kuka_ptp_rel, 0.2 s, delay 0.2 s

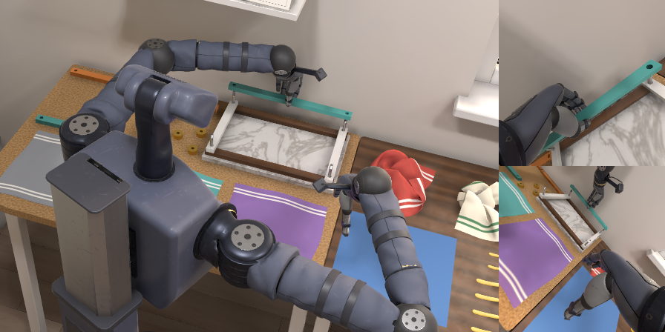R joints 94 83 -80 133 -86 63 -170, 405 -245 932, 0 0 -100, 74 67 0, 96, tips 15 -12 123, 21 106 124, 4 106 125, -13 107 122, -28 104 102. L joints 93 21 -91 72 57 -79 73, 699 119 889, 0 0 -100, -94 -33 0, 16, tips 15 -32 124, 21 -63 125, 4 -63 125, -13 -62 121, -27 -61 110. Torso joints 562. Base. Camera -675 -733 2144, 59 42 -69, 63 -77 8

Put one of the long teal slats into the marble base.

L: PTP_REL {A1 -0.07, A2 0.00, A3 -0.01, A4 -0.05, A5 -0.05, A6 0.07, A7 -0.01}
L: GRIP(1.4)
